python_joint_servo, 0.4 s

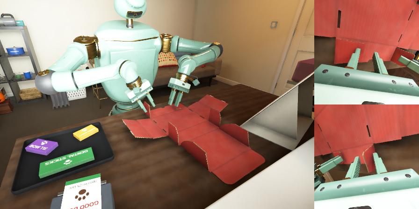R joints 86 39 -77 124 98 -86 110, 465 -50 49, 12 42 -90, -3 -90 -43, 36. L joints 100 49 -96 127 94 -67 104, 462 94 32, 14 -42 -89, 5 -90 44, 35. Torso joints 170. Base. Camera 1082 -345 404, -78 43 -45, 48 88 0
right.servo_j([1.510, 0.685, -1.346, 2.158, 1.710, -1.499, 1.922])
right.gripper.move(0.036)
left.servo_j([1.743, 0.852, -1.675, 2.215, 1.640, -1.177, 1.806])
left.gripper.move(0.035)
torso.move(0.170)
base.move(0.000, 0.000, 0.000)

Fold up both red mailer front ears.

right.servo_j([1.507, 0.528, -1.390, 2.077, 1.636, -1.504, 2.002])
left.servo_j([1.726, 0.847, -1.680, 2.207, 1.620, -1.166, 1.803])
left.gripper.move(0.036)
base.move(0.000, 0.000, -0.001)
